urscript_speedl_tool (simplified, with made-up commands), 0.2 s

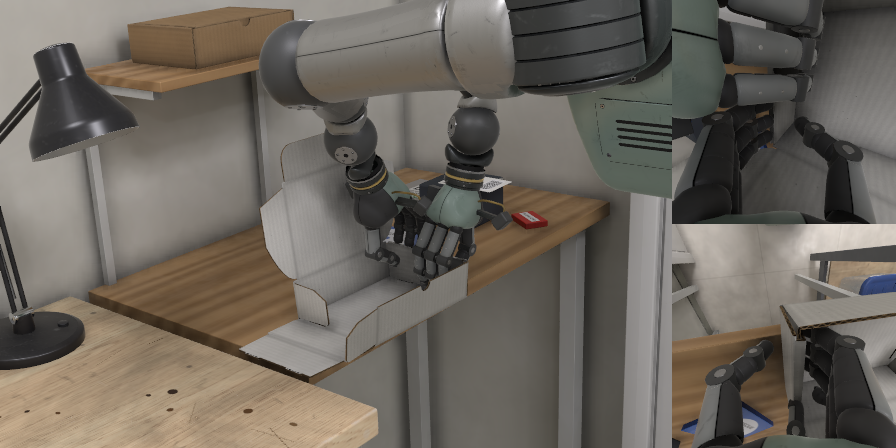R 135 591 1479, -22 97 -6, -65 -19 -74, 24, tips 0 -22 145, 23 20 147, 0 20 147, -23 19 147. L 69 551 1506, 29 87 40, -62 49 -61, 23, tips 0 21 145, 23 -21 147, 0 -20 147, -23 -20 147. Base. Camera 616, -2 32 95, 100 6 0

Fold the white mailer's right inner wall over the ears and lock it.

right: speedl(in_tool([0.000, -0.002, 0.003, 0.00, 0.00, 0.00]), a=5)
right: rq_move(207)
right: set_thumb([0.000, 0.000, 0.000])
right: set_index([0.000, 0.000, 0.000])
right: set_middle([0.000, 0.000, 0.000])
right: set_ring([0.000, 0.000, 0.000])
left: speedl(in_tool([0.000, 0.000, 0.000, 0.00, 0.00, 0.00]), a=5)
left: rq_move(211)
left: set_thumb([0.000, 0.000, 0.000])
left: set_index([0.000, 0.008, -0.003])
left: set_middle([0.000, 0.000, 0.000])
left: set_ring([0.000, 0.000, 0.000])
set_base([0.000, 0.000, 0.00])
